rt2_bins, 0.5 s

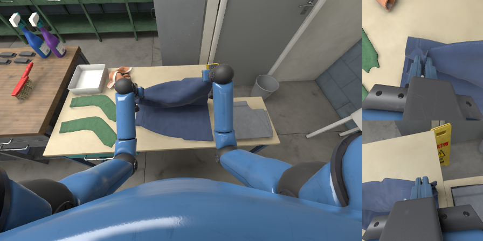R 641 -176 1075, 71 1 -70, 2 -100 0, 2. L 628 204 958, 49 0 -87, 0 -100 0, 11. Base. Camera 96 -4 1606, 48 -3 -88, -6 -100 0

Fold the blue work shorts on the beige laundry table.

0 113 129 132 129 88 134 255 124 127 130 128 89 125 239 128 128 128
